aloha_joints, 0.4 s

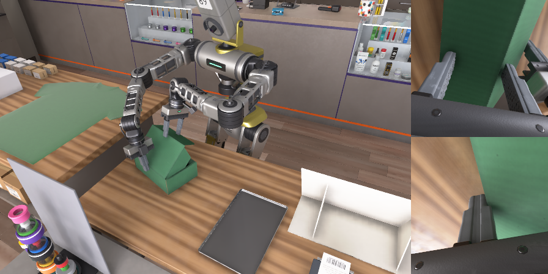R joints 79 9 -95 58 94 -68 -43, 538 5 75, 0 25 -97, -100 1 0, 0. L joints 85 19 -88 115 68 -93 5, 389 9 180, 30 -1 -95, 95 0 30, 58. Torso joints 441. Base. Camera 965 883 892, -53 -61 -58, -73 68 -4
[1.484, 0.326, -1.545, 2.009, 1.187, -1.629, 0.090, 0.53, 1.375, 0.159, -1.656, 1.009, 1.645, -1.178, -0.747, 0.00, 0.441, 0.000, 0.000, 0.000]

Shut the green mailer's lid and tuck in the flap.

[1.441, 0.325, -1.624, 2.021, 1.032, -1.587, 0.129, 0.44, 1.375, 0.158, -1.655, 1.007, 1.647, -1.181, -0.749, 0.00, 0.441, 0.000, 0.000, 0.000]
